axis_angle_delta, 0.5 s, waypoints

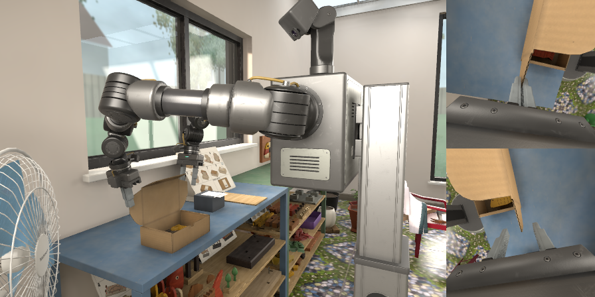R 636 -130 180, -1 22 -97, 100 0 0, 50. L 638 189 166, 0 -23 -97, -100 0 0, 2. Base. Camera -152 871 447, 52 -85 -10, -86 -52 -1

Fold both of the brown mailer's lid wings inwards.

right position: 0.0 0.3 -1.4; rotation: -0.37 -0.54 -0.76 0.5; gripper: 0.2
left position: 0.0 0.0 0.0; rotation: 0.99 -0.05 -0.13 0.2; gripper: 0.0
base: 0.0 0.0 0.0
